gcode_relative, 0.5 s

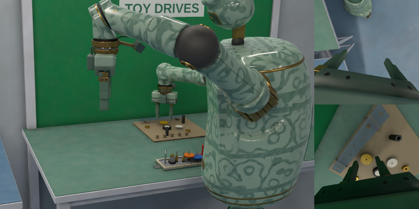R 238 -749 842, 0 0 -100, -96 27 0, 50. L 444 242 1197, 0 0 -100, 0 100 0, 110. Base. Camera 367 1529 1550, -4 -96 -27, -100 3 3

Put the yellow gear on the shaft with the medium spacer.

T1 G91 G1 X0.3 Y-0.3 Z-16.6
